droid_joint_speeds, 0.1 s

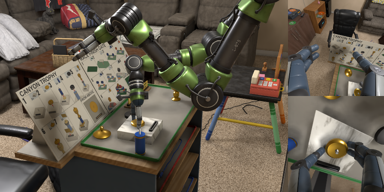R joints -27 29 54 40 -88 83, 539 92 862, 0 0 -100, 51 -86 0, 56, tips 0 -37 145, 12 35 146, -12 36 146. L joints 20 17 123 48 -90 82, 648 320 1229, 81 14 -57, 17 -98 0, 87, tips 0 53 146, 12 -51 147, -12 -52 147. Torso joints 726. Base. Camera -16 1388 1614, 34 -84 -41, -93 -37 -1

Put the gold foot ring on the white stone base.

[0.00, 0.00, 0.01, 0.00, -0.01, 0.00, 0.44, 0.000, -0.014, 0.000, 0.000, 0.017, 0.009, 0.000, 0.016, 0.009, -0.01, 0.00, 0.00, -0.01, 0.00, 0.01, 0.31, 0.000, 0.000, 0.000, 0.000, 0.000, 0.000, 0.000, 0.000, 0.000, -0.001, 0.000, 0.000, 0.00]
